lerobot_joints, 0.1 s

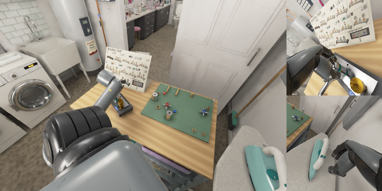R joints 12 46 -12 130 37 -87 30, 526 -238 1109, 0 0 -100, 98 18 0, 34, tips 17 21 123, 26 72 125, 6 72 125, -15 72 121. L joints -27 25 37 118 12 -77 41, 282 649 1008, 1 2 -100, -40 -91 -3, 40, tips 17 -18 123, 26 -75 125, 6 -75 125, -13 -40 66. Torso joints 788. Base. Head 54 45. Camera 98 65 1546, 42 57 -71, 81 -59 0
{"right_j1.pos": 12.1, "right_j2.pos": 46.1, "right_j3.pos": -12.2, "right_j4.pos": 130.3, "right_j5.pos": 36.7, "right_j6.pos": -86.6, "right_j7.pos": 29.8, "right_grip.pos": 36, "right_thumb_x.pos": 16.6, "right_thumb_y.pos": 21.5, "right_thumb_z.pos": 123.4, "right_index_x.pos": 25.8, "right_index_y.pos": 72.1, "right_index_z.pos": 124.8, "right_middle_x.pos": 5.6, "right_middle_y.pos": 72.0, "right_middle_z.pos": 124.5, "right_ring_x.pos": -14.9, "right_ring_y.pos": 72.4, "right_ring_z.pos": 121.0, "left_j1.pos": -26.6, "left_j2.pos": 25.2, "left_j3.pos": 36.7, "left_j4.pos": 117.8, "left_j5.pos": 12.4, "left_j6.pos": -77.4, "left_j7.pos": 41.3, "left_grip.pos": 42, "left_thumb_x.pos": 16.7, "left_thumb_y.pos": -18.3, "left_thumb_z.pos": 123.4, "left_index_x.pos": 26.1, "left_index_y.pos": -75.2, "left_index_z.pos": 124.8, "left_middle_x.pos": 5.6, "left_middle_y.pos": -75.1, "left_middle_z.pos": 124.6, "left_ring_x.pos": -13.1, "left_ring_y.pos": -40.3, "left_ring_z.pos": 66.3, "t1.pos": 788.3, "forward.pos": 0.0, "left.pos": 0.0, "turn_left.pos": 0.0, "pan.pos": 53.8, "tilt.pos": 45.1}

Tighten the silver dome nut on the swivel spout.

{"right_j1.pos": 12.1, "right_j2.pos": 46.1, "right_j3.pos": -12.2, "right_j4.pos": 130.3, "right_j5.pos": 36.7, "right_j6.pos": -86.6, "right_j7.pos": 29.8, "right_grip.pos": 36, "right_thumb_x.pos": 16.7, "right_thumb_y.pos": 21.2, "right_thumb_z.pos": 123.7, "right_index_x.pos": 25.9, "right_index_y.pos": 72.5, "right_index_z.pos": 124.8, "right_middle_x.pos": 5.6, "right_middle_y.pos": 72.2, "right_middle_z.pos": 124.1, "right_ring_x.pos": -15.0, "right_ring_y.pos": 72.5, "right_ring_z.pos": 121.0, "left_j1.pos": -17.8, "left_j2.pos": 23.6, "left_j3.pos": 33.5, "left_j4.pos": 113.4, "left_j5.pos": -3.7, "left_j6.pos": -90.6, "left_j7.pos": 59.3, "left_grip.pos": 42, "left_thumb_x.pos": 16.9, "left_thumb_y.pos": -18.9, "left_thumb_z.pos": 123.5, "left_index_x.pos": 25.9, "left_index_y.pos": -75.2, "left_index_z.pos": 124.8, "left_middle_x.pos": 5.6, "left_middle_y.pos": -75.6, "left_middle_z.pos": 124.5, "left_ring_x.pos": -13.1, "left_ring_y.pos": -40.3, "left_ring_z.pos": 66.6, "t1.pos": 788.4, "forward.pos": 0.0, "left.pos": 0.0, "turn_left.pos": 0.0, "pan.pos": 53.9, "tilt.pos": 45.1}
